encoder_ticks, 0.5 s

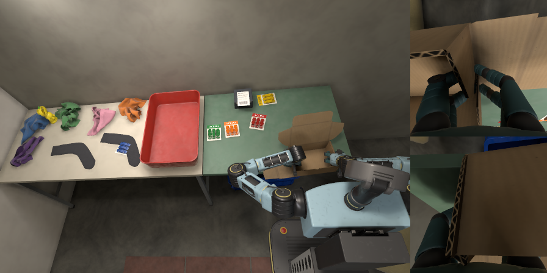R joints 56 45 -90 132 17 -87 0, 434 -112 35, 61 -1 -79, 1 100 0, 16, tips 19 -16 130, 19 17 130, -19 18 130, -19 -10 130. L joints 53 44 -77 125 47 -89 -15, 411 116 20, 24 -1 -97, 2 100 0, 0, tips 20 -2 127, 19 -15 128, -19 -7 126, -19 7 125. Torso joints 667. Base. Camera -194 391 1390, 50 14 -85, 2 -99 -15
2688,2566,1019,3552,2245,1056,2044,16,19,-16,130,19,17,130,-19,18,130,-19,-10,130,2654,2554,1173,3466,2585,1033,1876,0,20,-2,127,19,-15,128,-19,-7,126,-19,7,125,667,0,0,2048

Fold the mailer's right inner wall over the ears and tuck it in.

2654,2563,970,3540,2085,1070,2086,18,19,-17,131,19,17,132,-19,16,132,-19,-17,131,2654,2551,1171,3462,2581,1033,1875,0,21,-9,123,19,1,121,-19,4,119,-19,-5,118,666,0,0,2048
